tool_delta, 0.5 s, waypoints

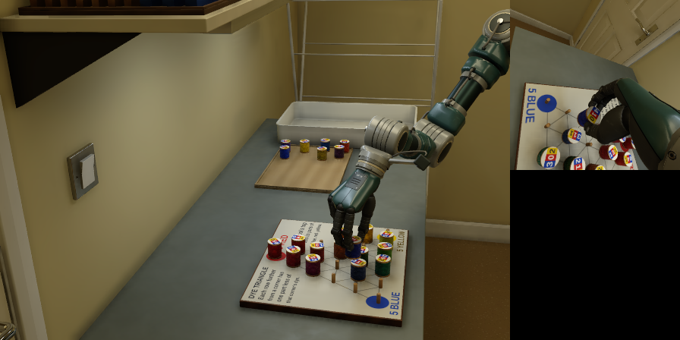R 179 588 1092, -4 100 -2, -74 -4 -67, 25, tips 15 27 124, 24 67 125, 7 67 125, -10 42 56, -22 42 51. Base. Camera 708, -1 37 93, 100 4 0

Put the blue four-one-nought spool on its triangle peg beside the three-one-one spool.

R524520503499501492485t501513497i499494499m500494498r500500500l501500500 B500500500
